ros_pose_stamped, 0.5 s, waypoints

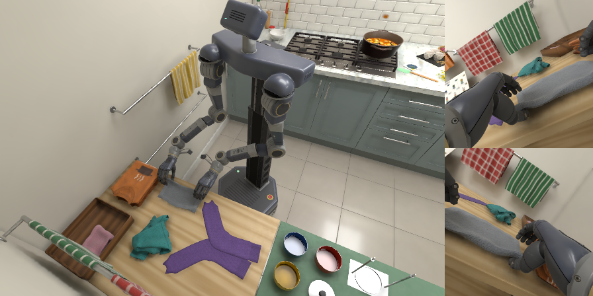R 541 -128 815, 46 37 -81, 76 30 57, 47, tips 15 16 125, 21 78 125, 4 78 125, -12 78 122, -28 80 109. L 468 58 815, 59 5 -80, -76 -30 -58, 47, tips 15 -16 125, 21 -78 125, 4 -78 125, -13 -78 122, -27 -80 109. Base. Camera 750 652 1899, -42 -52 -75, -74 67 -6
right_pose: {position: {x: 0.5406, y: -0.1276, z: 0.8151}, orientation: {x: 0.512, y: 0.801, z: 0.294, w: 0.101}}
right_gripper: {position: 0.0475}
right_thumb: {thumb_x: 0.0147, thumb_y: 0.0155, thumb_z: 0.1245}
right_index: {index_x: 0.0212, index_y: 0.0779, index_z: 0.1250}
right_middle: {middle_x: 0.0042, middle_y: 0.0780, middle_z: 0.1252}
right_ring: {ring_x: -0.0124, ring_y: 0.0780, ring_z: 0.1218}
right_little: {little_x: -0.0277, little_y: 0.0803, little_z: 0.1089}
left_pose: {position: {x: 0.4675, y: 0.0577, z: 0.8154}, orientation: {x: -0.771, y: 0.555, z: -0.239, w: 0.202}}
left_gripper: {position: 0.0468}
left_thumb: {thumb_x: 0.0150, thumb_y: -0.0158, thumb_z: 0.1246}
left_index: {index_x: 0.0210, index_y: -0.0778, index_z: 0.1254}
left_middle: {middle_x: 0.0042, middle_y: -0.0775, middle_z: 0.1253}
left_ring: {ring_x: -0.0128, ring_y: -0.0784, ring_z: 0.1218}
left_little: {little_x: -0.0271, little_y: -0.0801, little_z: 0.1091}
base: {forward: 0.0000, left: 0.0000, turn_left: 0.000}

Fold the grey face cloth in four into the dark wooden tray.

right_pose: {position: {x: 0.5433, y: -0.1193, z: 0.9125}, orientation: {x: 0.538, y: 0.817, z: 0.206, w: 0.034}}
right_gripper: {position: 0.0477}
right_thumb: {thumb_x: 0.0147, thumb_y: 0.0154, thumb_z: 0.1242}
right_index: {index_x: 0.0211, index_y: 0.0783, index_z: 0.1250}
right_middle: {middle_x: 0.0040, middle_y: 0.0783, middle_z: 0.1252}
right_ring: {ring_x: -0.0124, ring_y: 0.0782, ring_z: 0.1219}
right_little: {little_x: -0.0278, little_y: 0.0803, little_z: 0.1087}
left_pose: {position: {x: 0.4679, y: 0.1048, z: 0.9279}, orientation: {x: -0.793, y: 0.560, z: -0.208, w: 0.120}}
left_gripper: {position: 0.0469}
left_thumb: {thumb_x: 0.0150, thumb_y: -0.0154, thumb_z: 0.1245}
left_index: {index_x: 0.0209, index_y: -0.0772, index_z: 0.1253}
left_middle: {middle_x: 0.0042, middle_y: -0.0777, middle_z: 0.1253}
left_ring: {ring_x: -0.0127, ring_y: -0.0779, ring_z: 0.1219}
left_little: {little_x: -0.0271, little_y: -0.0803, little_z: 0.1090}
base: {forward: -0.0001, left: 0.0000, turn_left: 0.000}
